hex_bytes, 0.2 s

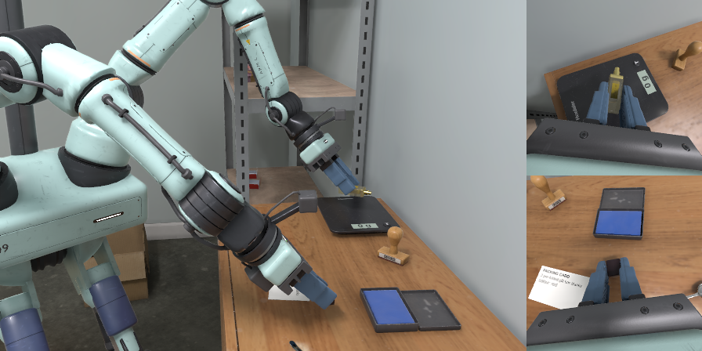R 83 385 601, 67 72 21, 31 -1 -95, 21. L 189 356 979, 64 71 -29, -44 2 -90, 21. Camera 1171, 0 32 95, 100 0 0

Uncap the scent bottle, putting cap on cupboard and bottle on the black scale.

79D800868800800800FED7637E489480B7F37E9FF7
